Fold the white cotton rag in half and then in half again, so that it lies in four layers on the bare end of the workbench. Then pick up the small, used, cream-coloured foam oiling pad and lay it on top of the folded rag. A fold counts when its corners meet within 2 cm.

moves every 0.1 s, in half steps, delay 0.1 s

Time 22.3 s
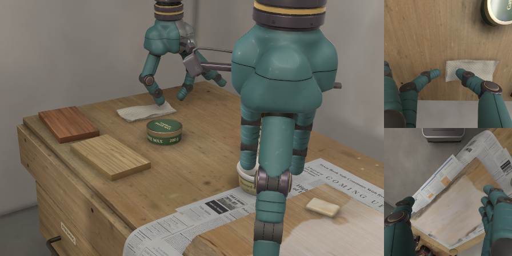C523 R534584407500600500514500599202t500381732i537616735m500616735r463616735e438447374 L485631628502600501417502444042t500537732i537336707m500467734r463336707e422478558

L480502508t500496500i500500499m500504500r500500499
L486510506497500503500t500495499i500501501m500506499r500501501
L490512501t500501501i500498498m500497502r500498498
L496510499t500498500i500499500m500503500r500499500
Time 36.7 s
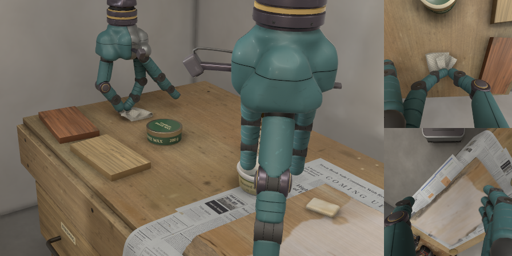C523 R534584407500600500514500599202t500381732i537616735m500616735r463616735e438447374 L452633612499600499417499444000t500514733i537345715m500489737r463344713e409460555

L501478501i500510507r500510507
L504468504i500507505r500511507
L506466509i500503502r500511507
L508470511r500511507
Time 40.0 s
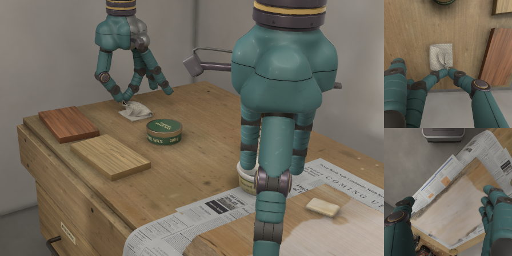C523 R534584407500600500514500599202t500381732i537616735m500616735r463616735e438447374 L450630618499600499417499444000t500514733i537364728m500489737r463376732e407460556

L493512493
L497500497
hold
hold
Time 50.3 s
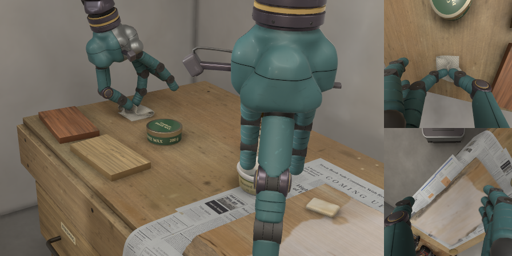C523 R534584407500600500514500599202t500381732i537616735m500616735r463616735e438447374 L458631613525595518422531446000t500515733i537375732m500488736r463362727e396451554

Lt500512499i500473485m500489498r500488492
Lt500523499i500471482m500476499r500483487
Lt500525500i500473480m500474500
Lt500516500i500484487m500483501
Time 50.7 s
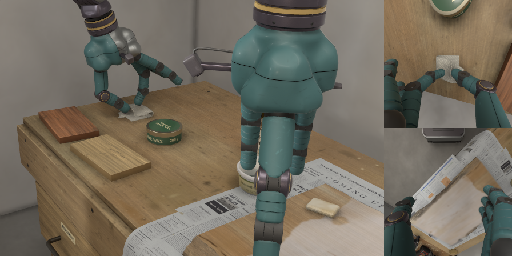C523 R534584407500600500514500599202t500381732i537616735m500616735r463616735e438448374 L457632613527595518422532446028t500529732i537348716m500473734r463349718e394453557

Lr500493494
hold
Lr500493495
L497492497
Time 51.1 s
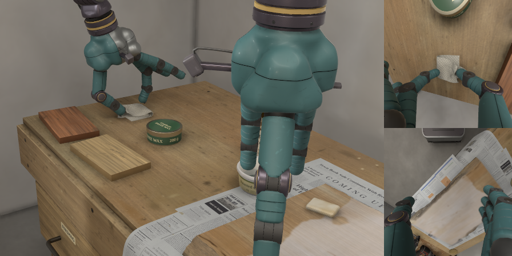C523 R534584407500600500514500599202t500381732i537616735m500616735r463616735e438447374 L457632613527595518422532446050t500540732i537337707m500462735r463345715e394453557

L497486497r500494494
L497482497r500494494
L496478499
L494476497
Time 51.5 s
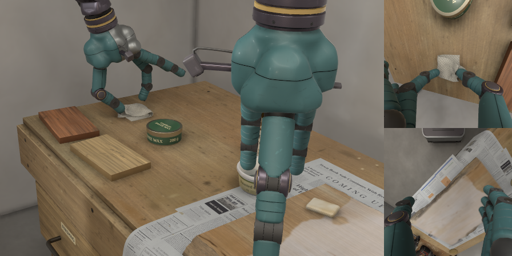C523 R534584407500600500514500599202t500381732i537616735m500616735r463616735e438447374 L457630613527595518422533446050t500540732i537336707m500462735r463337708e393451555

L492474494
L489476491
L486482491
L485490490
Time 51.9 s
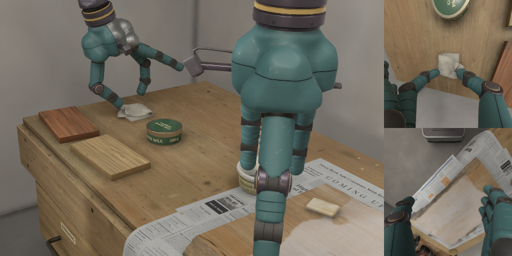C523 R534584407500600500514500599202t500381732i537616735m500616735r463616735e438447374 L456626612527595518422533446050t500540732i537336707m500462735r463336707e392448553

L487494493
L492496494
L494496497500500500500
hold
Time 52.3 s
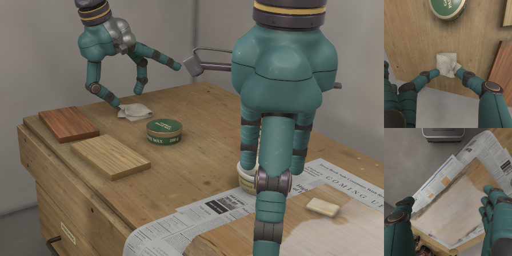C523 R534584407500600500514500599202t500381732i537616735m500616735r463616735e438448374 L454625611527595519422533447050t500540732i537336707m500462735r463336707e390447553

hold
L490502490t500498500m500503500
L485510484i500500501m500503499r500501501
L482516484t500495499i500505504m500508498r500505505
L487518490t500497500i500500501m500502500r500499500
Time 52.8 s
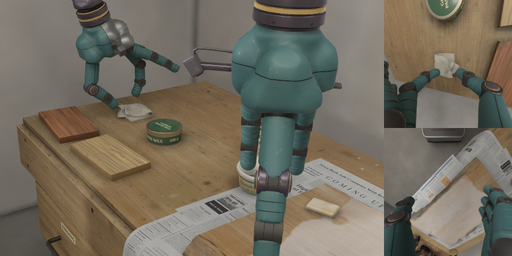C523 R534584407500600500514500599202t500381732i537616735m500616735r463616735e438447374 L452627609527595518422532446047t500539732i537336706m500464734r463336707e390447553

L492518491t500497499i500501501m500504499r500501501
L497516494t500500501i500497497m500498501r500498498
L499512496t500498500i500501500m500503500r500501500
L499506499t500500501i500498499m500498501r500498498
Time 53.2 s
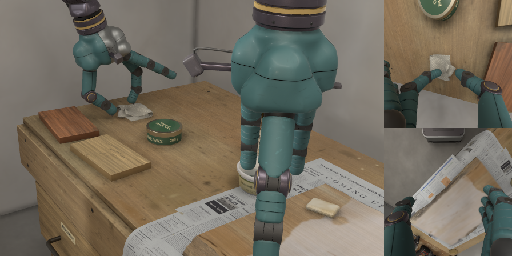C523 R534584407500600500514500599202t500381732i537616735m500616735r463616735e438447374 L451631608527595518422533447040t500536731i537337708m500468733r463338708e390449555

L497500500
hold
hold
hold
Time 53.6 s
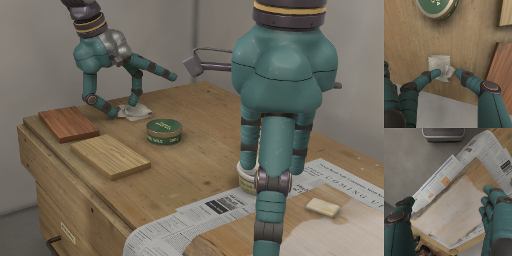C523 R534584407500600500514500599202t500381732i537616735m500616735r463616735e438447374 L451633608527595518422533447042t500536732i537336706m500466734r463336706e390450556

L497496497
L497498497
hold
L499498499
L499498499
hold
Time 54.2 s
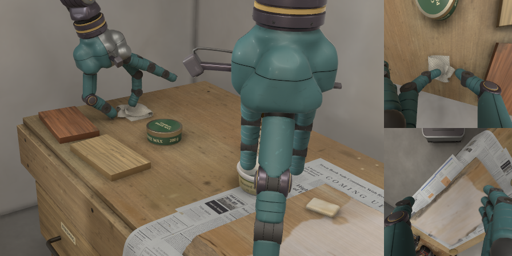C523 R534584407500600500514500599202t500381732i537616735m500616735r463616735e438447374 L451633608527595518422533447042t500536732i537336706m500466734r463336706e391451556

L496498499
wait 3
L499498499
hold
hold
Lt500501500
